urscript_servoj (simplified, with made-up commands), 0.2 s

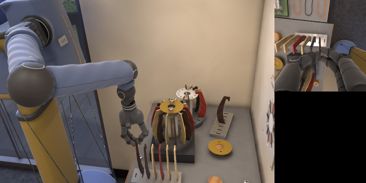R joints 103 62 -123 132 -69 -12 -21, 536 -348 234, 5 1 -100, -100 3 -5, 0, tips 0 -12 176, 15 9 177, -15 8 178. Torso joints 890. Base. Camera 779 -1311 1071, -19 84 -51, 98 16 -10
servoj([1.8024, 1.0753, -2.1412, 2.3054, -1.1999, -0.2087, -0.3703])
rq_move(255)
set_thumb([0.000, -0.012, 0.176])
set_index([0.015, 0.009, 0.177])
set_middle([-0.015, 0.008, 0.178])
set_torso([0.890])
set_base([0.000, 0.000, 0.0000])

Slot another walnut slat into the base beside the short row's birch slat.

servoj([1.8322, 1.0834, -2.1234, 2.3220, -1.2300, -0.1767, -0.3554])
set_thumb([0.000, 0.015, 0.160])
set_index([0.015, -0.012, 0.167])
set_middle([-0.015, -0.014, 0.166])
set_base([0.000, 0.000, 0.0002])
